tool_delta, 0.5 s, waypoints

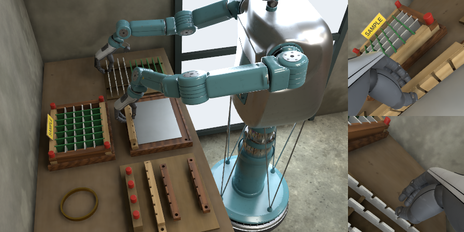R -327 994 1368, 0 100 0, -97 0 -23, 12, tips 15 33 124, 21 60 125, 4 60 125. L -190 1004 1053, 16 99 4, 96 -17 21, 19, tips 15 -30 124, 21 -64 125, 4 -64 125. Base. Camera 1065, 0 69 73, 100 0 0

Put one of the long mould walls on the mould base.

R500500500500500500499t500499500i500500500m500500500 L499501503517500500485t501484496i500508497m500506498 B500500500
